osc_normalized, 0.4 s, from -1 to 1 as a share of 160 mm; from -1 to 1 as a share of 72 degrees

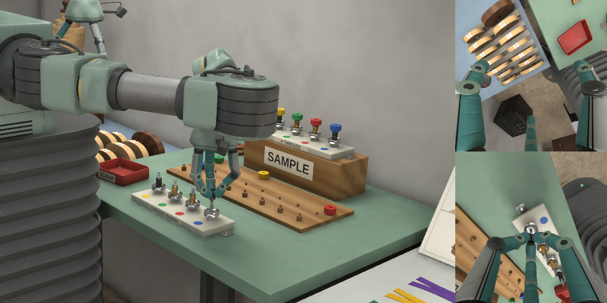R 345 -311 80, 0 0 -100, -50 87 0, 8, tips 0 -11 146, 10 6 146, -11 6 146. L 382 231 260, 0 0 -100, 0 -100 0, 142, tips 0 82 147, 71 -41 147, -71 -41 147. Base. Camera -494 -1268 559, 64 70 -30, 75 -66 4

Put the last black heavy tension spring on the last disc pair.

[0.000, 0.003, -0.176, 0.004, 0.007, -0.007, 1.00, 0.000, 0.000, 0.000, 0.000, 0.000, 0.000, 0.000, 0.000, 0.000, 0.000, 0.000, 0.000, 0.000, 0.000, 0.000, -1.00, 0.000, 0.000, 0.000, 0.000, 0.000, 0.000, 0.000, 0.000, 0.000, 0.000, 0.000, 0.000]
